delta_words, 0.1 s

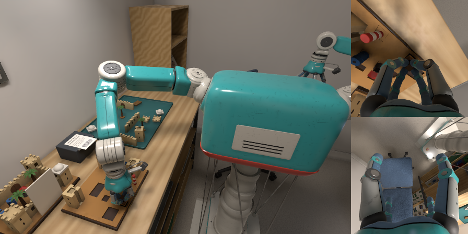R 652 371 862, 0 100 0, -96 0 27, 126, tips 0 -73 123, 72 0 123, 0 72 123, -72 0 123. L -173 579 389, 1 100 0, 96 -1 -29, 9, tips 0 11 122, 11 0 122, 0 -12 123, -12 0 123. Base. Camera 632, 1 54 84, 100 -1 0

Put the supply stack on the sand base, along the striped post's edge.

R right 0 L right 1 down 1 tipright 1 close 9t500490494i491500496m501512494r512500494 B500500500
